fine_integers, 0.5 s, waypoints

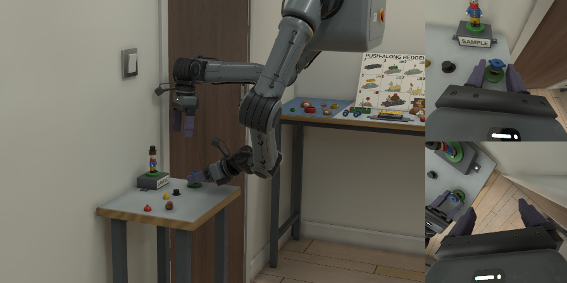R 527 26 149, 5 6 -100, 73 -68 0, 94. L 424 139 30, 90 -16 -42, -17 -99 1, 46. Camera -435 2007 633, 38 -89 -23, -92 -40 0
52690,2578,14941,-28480,-12468,-1092,9400,42354,13898,2969,25535,-2095,16372,4579

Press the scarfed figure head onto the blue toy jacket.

52675,2551,14930,-28478,-12465,-1097,9400,40121,15843,8055,25523,-2117,16374,3979
